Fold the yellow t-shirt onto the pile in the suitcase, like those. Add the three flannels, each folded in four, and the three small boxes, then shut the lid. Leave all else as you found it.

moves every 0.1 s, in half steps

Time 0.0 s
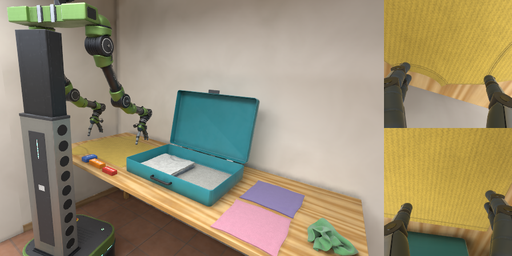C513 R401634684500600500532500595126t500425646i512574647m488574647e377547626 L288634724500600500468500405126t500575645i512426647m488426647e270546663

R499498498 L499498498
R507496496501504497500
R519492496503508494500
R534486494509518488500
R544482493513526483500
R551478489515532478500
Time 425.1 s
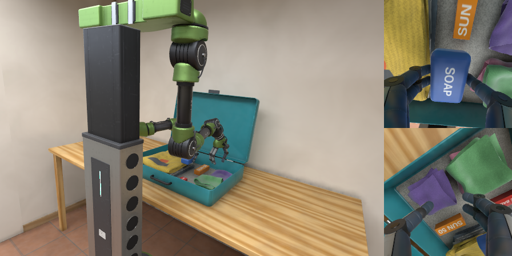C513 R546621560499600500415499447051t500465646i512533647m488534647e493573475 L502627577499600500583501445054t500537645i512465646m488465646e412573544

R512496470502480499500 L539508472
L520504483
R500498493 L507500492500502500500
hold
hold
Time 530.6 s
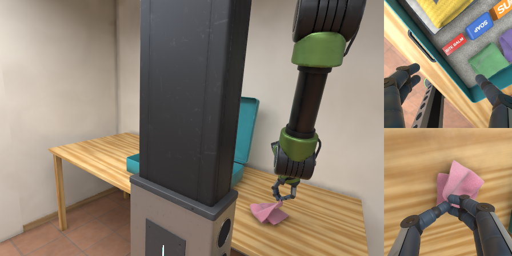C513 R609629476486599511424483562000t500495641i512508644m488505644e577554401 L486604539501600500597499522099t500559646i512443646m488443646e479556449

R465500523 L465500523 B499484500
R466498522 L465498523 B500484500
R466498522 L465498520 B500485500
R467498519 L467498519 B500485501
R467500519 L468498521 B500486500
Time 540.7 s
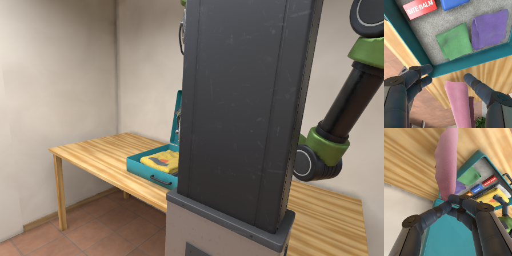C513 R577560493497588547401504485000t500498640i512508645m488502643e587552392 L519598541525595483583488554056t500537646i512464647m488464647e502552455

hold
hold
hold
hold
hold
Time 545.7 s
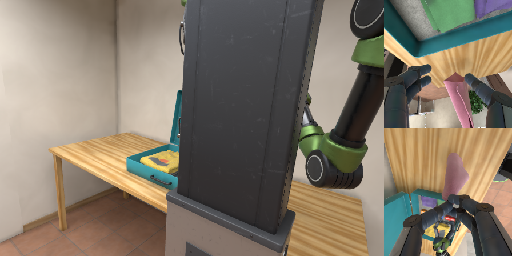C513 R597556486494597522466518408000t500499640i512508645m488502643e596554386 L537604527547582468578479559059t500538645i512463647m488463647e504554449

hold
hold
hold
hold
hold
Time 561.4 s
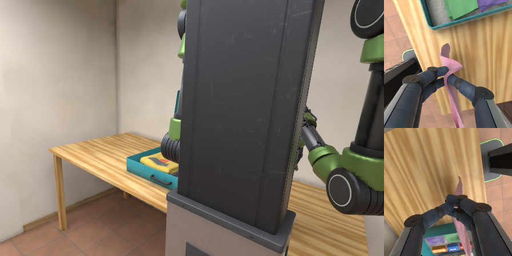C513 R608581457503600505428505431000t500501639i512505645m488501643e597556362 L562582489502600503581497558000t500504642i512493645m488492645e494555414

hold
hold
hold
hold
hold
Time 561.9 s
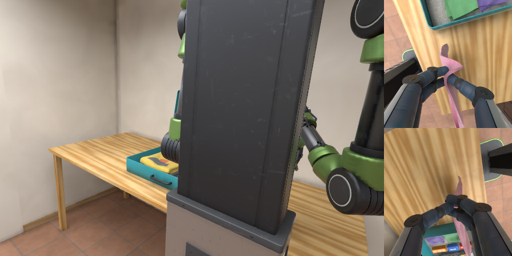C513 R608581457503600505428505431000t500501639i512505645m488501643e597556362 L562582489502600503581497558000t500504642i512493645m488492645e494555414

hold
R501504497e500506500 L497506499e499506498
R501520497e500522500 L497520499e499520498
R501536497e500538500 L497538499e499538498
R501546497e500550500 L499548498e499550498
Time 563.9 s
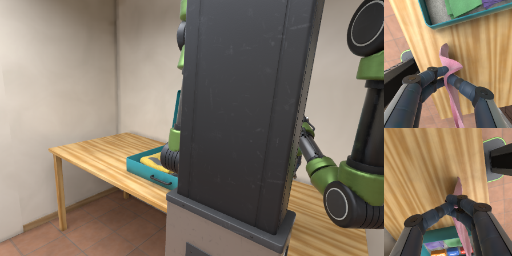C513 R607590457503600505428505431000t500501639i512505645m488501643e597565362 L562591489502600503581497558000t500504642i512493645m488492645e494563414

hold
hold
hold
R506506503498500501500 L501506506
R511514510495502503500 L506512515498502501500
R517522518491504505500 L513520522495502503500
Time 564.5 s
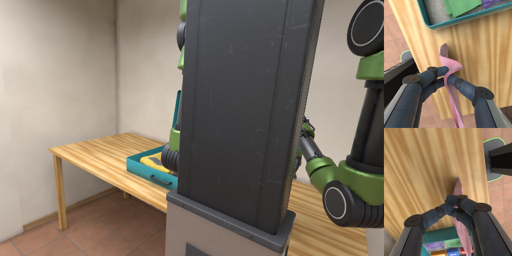C513 R608591458502600503427504432000t500501639i512505645m488501643e597565363 L562592490501600502581498558000t500504642i512493645m488492645e495563414

R521528525487504505500 L517524529491502505500
R525534532487504505500 L520530535491502505500
R528538537490504506500 L523534540493502504500
R530540540 L525538543495502503500
R533542541497502502500 L527540547
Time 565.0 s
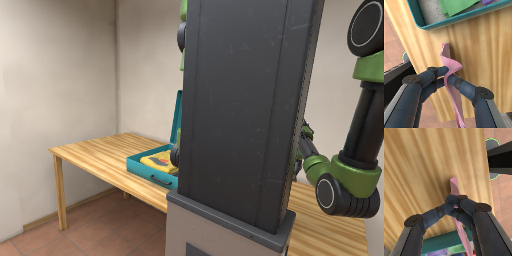C513 R613598465498600497425496434000t500501639i512505645m488501643e597564371 L567598497498600497582503557000t500504642i512493645m488492645e501564422

R535546544 L530544547498500501500
R536548546 L532546551
R538552550 L534550554
R539554551 L533554557502500499500
R540558553503500498500 L533558557503500498500
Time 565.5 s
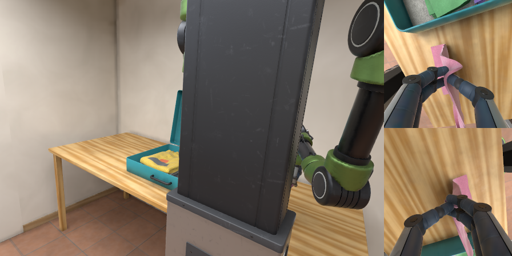C513 R620608475497600496425495434000t500501639i512505645m488501643e598564380 L574608507497600497582504557000t500504642i512493645m488492645e508565430

R540560553505500497500 L535560556505500497500
R540560553506500494500 L535560556504500495500
R539560551 L535560556504500495500
R539560551504500495500 L535558556506500494500
R539558551505500497500 L535558556
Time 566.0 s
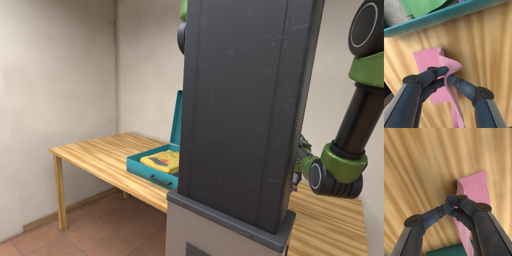C513 R627620486499600498425498434000t500501639i512505645m488501643e600562389 L581620517499600499582501557000t500504642i512493645m488492645e514564438

R538556550507500496500 L532556555507500496500
R537552548509500495500 L530552552509500495500
R535550544508498493500 L529548550509500495500
R535548544508500493500 L530546547508500493500
R534546543508500493500 L529546546508498493500
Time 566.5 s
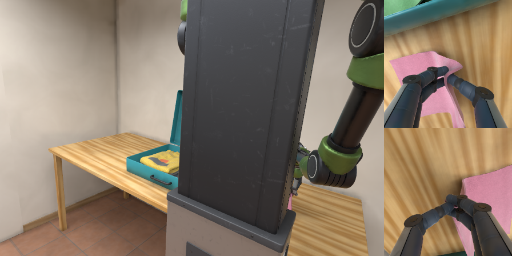C513 R634631496502600503425503434000t500501639i512505645m488501643e603558398 L588630527502600503583496556000t500504642i512493645m488492645e520562446

R534544543509500495500 L527544547508498493500
R532542539509500495500 L526542545509498495500
R529540538509500495500 L524540541509500495500
R526536533506500494500 L522536538509500495500
R523532528506500494500 L519532533
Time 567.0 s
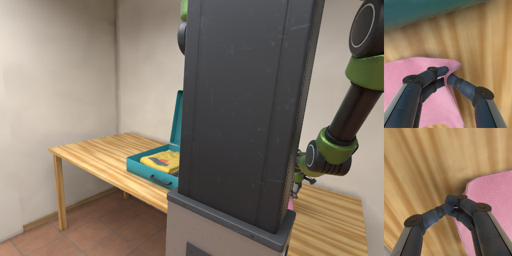C513 R639639504505600507426509434000t500501639i512505645m488501643e606554408 L594639536505600508582491556000t500504642i512493645m488492645e526558454

R520528523 L514528529506500494500
R517522518505500497500 L510522522
R513514511 L505514516
R509506504
hold
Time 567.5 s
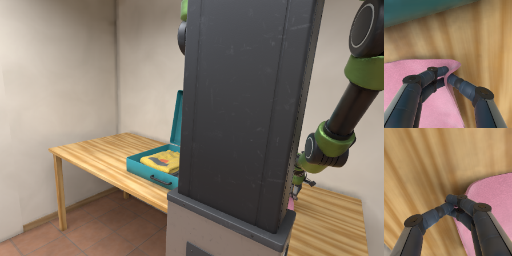C513 R642643507507599510426511434000t500501639i512505645m488501643e608550415 L596643539507599510582489556000t500504642i512493645m488492645e530556459

hold
hold
Rt500517489
R502496496 L497496499
R496490489498498501500 L494490494498500501500
R491480480495498503500m500484491 L488482488496500505500
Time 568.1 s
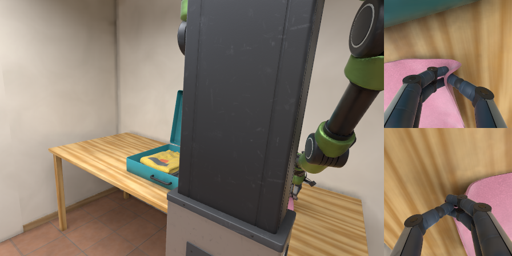C513 R641642507506599510426511434000t500501639i512505645m488501643e608550415 L596642539507599510582489556000t500504642i512493645m488492645e529556459

R484472472491498505500 L482474481492500507500
R480464465488498507500 L479468475489500509500
R475462461484496509500 L476466470487500510500
R472460456485496511500 L475464468485502511500
R468460454485496511500 L473464465487502510500
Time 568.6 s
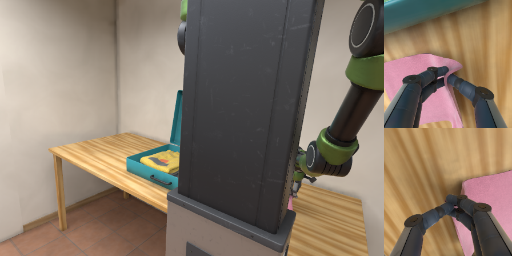C513 R637636501501600502427502432000t500501639i512505645m488501643e606554407 L592636534501600503583498556000t500504642i512493645m488492645e527558456

R466462450489496509500 L471466462489502509500
R464464447 L467470459
R462468443495498503500 L465472456
R460472443 L463478452
R460478443 L463484452
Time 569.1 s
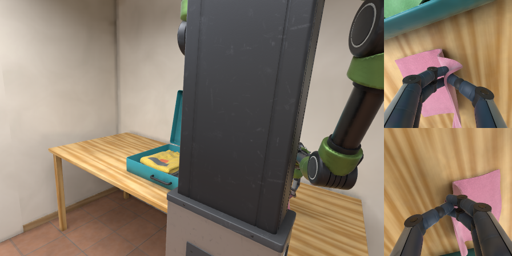C513 R629630491498600498428497431000t500501639i512505645m488501643e603559397 L586631525498600499583502555000t500504642i512493645m488492645e522561449

R460488443 L463492452
R461500444 L464500454
R462512446 L464512454
R462522446 L464520454
R462530446 L464528454
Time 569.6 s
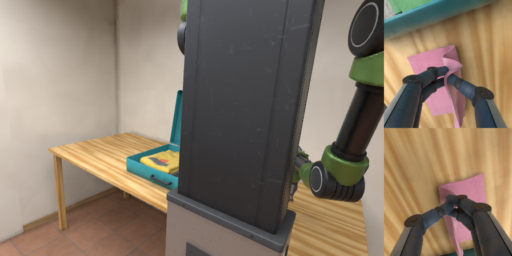C513 R621631481498600498428497431000t500501639i512505645m488501643e599562386 L579632517498600499583503555000t500504642i512493645m488492645e515563440

R463534448 L464532454
R464538449 L465534456
R465540451 L466536457
R467540455 L470538460
R470540457 L471538462
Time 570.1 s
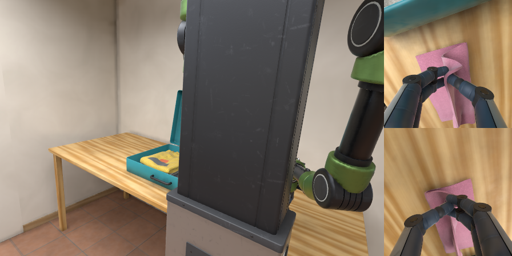C513 R614639472498600497428496431000t500501639i512505645m488501643e597564377 L573639508497600499583503555000t500504642i512493645m488492645e509564432

R471540459 L472540463
R472542461 L473538465
R473540462 L475538466
R476540463 L476536467
R479534468 L478532471
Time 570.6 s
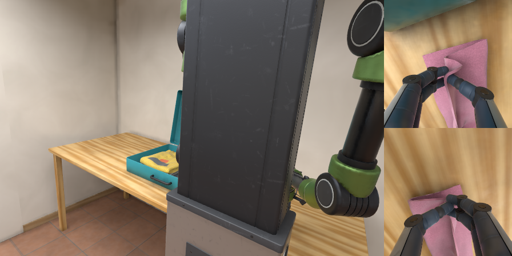C513 R609646465498600497428497431000t500501639i512505645m488501643e597564372 L568647502497600499583503555000t500504642i512493645m488492645e506565427

R481530472 L480528474
R487520478
L492510491
hold
hold
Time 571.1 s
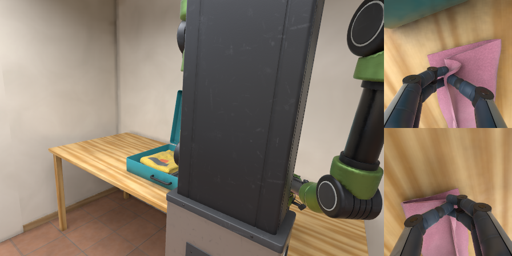C513 R607650462497600497428496431000t500501639i512505645m488501643e597565370 L566650499497600499584503555000t500504642i512493645m488492645e504565425

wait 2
R501500495 L490500499t500481489i500517492m500518491
R503502489m500485492 L484502500t500481488
R504502486t500511494i500486493m500490495 L481502499t500486492i500513494m500514493
R503504485t500497502i500498499m500502501 L484502500t500489495i500510496m500511495
R502504483t500487505i500506501m500510503 L486502499t500494497i500506497m500507496
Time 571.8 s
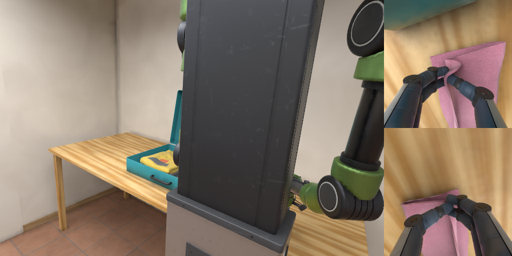C513 R607650461497600498428497431000t500500640i512505645m488502643e597565369 L564650499498600499583503555000t500504642i512493645m488492645e503565424

R502504483t500485506i500508502m500512504 L488502500t500504501i500498500m500499499
R501504481t500481506i500510502m500514503 L488500500t500511503i500492502m500493501
R498502485i500506501m500508501 L489500497t500511503i500492502
R495500491t500494500i500505500m500505500 L492500493t500512502i500490501m500491501
R495500491i500504500m500503500 L492502493t500506501i500495501m500495501
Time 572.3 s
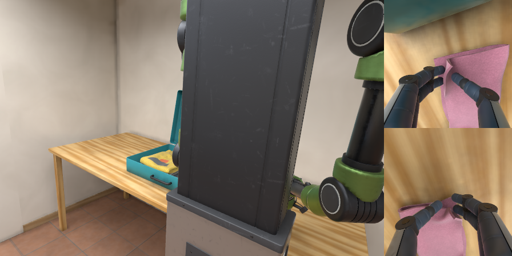C513 R607651458498600497428496431018t500481646i512515647m488516647e597565367 L562651499498600499583503555014t500516645i512485647m488485646e503565423

R495500491t500498499i500505500m500504500 L492500493t500506500i500494500m500494500
R495500491t500497500i500504500m500504500 L492500493
R495500491t500496500i500505500m500505500 L493500495t500504500i500495500m500495500
R495500491 L493500495t500504500i500496500m500496500
R495500491t500496500i500505500m500505500 L493500495t500504500i500495500m500495500
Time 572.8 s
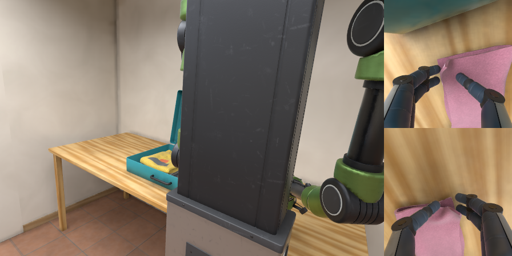C513 R606651457498600497428496431028t500477646i512522647m488522647e597565365 L561651498498600499583503555029t500523645i512478647m488478647e502565422

R494500490 L490500492t500504500m500496500
R492500486t500496500i500504500m500504500 L488500488t500503500i500496500m500496500
R490500483 L486500485t500502500
R487498478 L482500478
R484498472 L478498474
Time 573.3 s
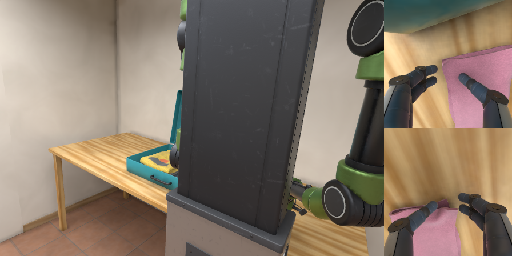C513 R604651455498600497428496431037t500472646i512527647m488527647e597565363 L559651496498600499583503555038t500528645i512473647m488473647e501564420

R482496469 L476496470
R481496467 L475494468
R483488471 L478488471
R486478476 L483478475
R490466483 L487466482
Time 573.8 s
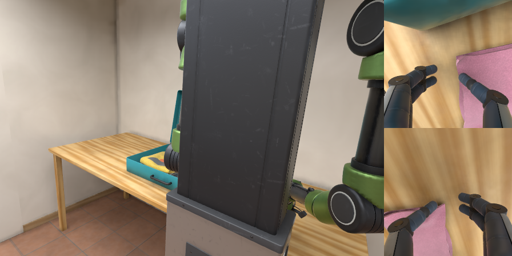C513 R601650449498600497428497431038t500472646i512527647m488527647e597564357 L554650491498600499583503555038t500528645i512473647m488473647e497563414

R493458488 L491458489
R496466493 L494466494
hold
hold
hold
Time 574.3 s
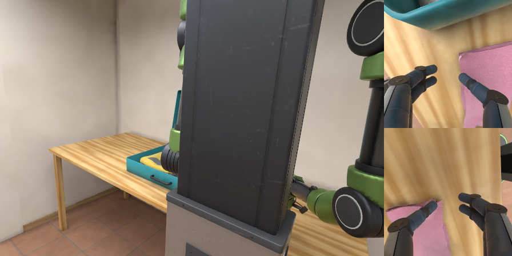C513 R600644448498600497428496431038t500472646i512527647m488527647e598564355 L553644489498600499583503555038t500528645i512473647m488473647e495563411

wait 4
R497500499 L499500498
hold
hold
hold
R520484498502500499500 L510488497500506500500
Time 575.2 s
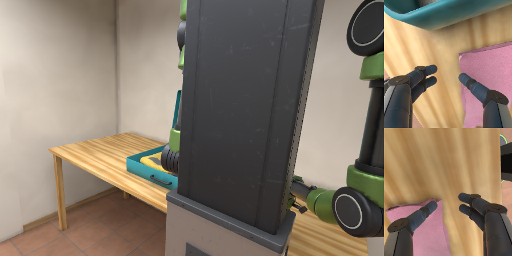C513 R600644448498600497428496431038t500472646i512527647m488527647e598564355 L553644490498600499583503555038t500528645i512473647m488473647e495563411

R541470495503502498500 L521476497500514500500t500501500i500499500m500499500
R566454489505502497500 L535464496501526497500
R581444488506504494500 L543456494502536496500t500502500i500499500m500499500
R591436486506504494500 L551452491502542496500i500499500m500499500
R595434488506504494500 L555452491502544496500
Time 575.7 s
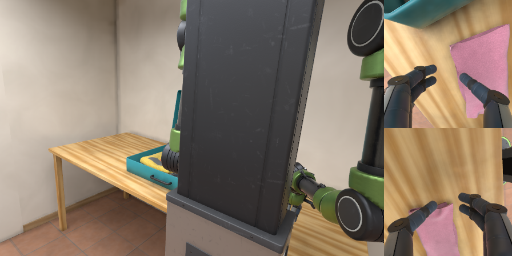C513 R611636447499600500427500432038t500472646i512527647m488527647e596564350 L559638489499600500591501540041t500530645i512472647m488472647e495563413

R595436488506504494500 L557456490501546497500
R590440491506506494500 L558464489501546497500
R584448493504506495500 L561472490499546498500
R578452494502506496500 L564482486499546498500
R572456497502506496500 L564486486499546498500
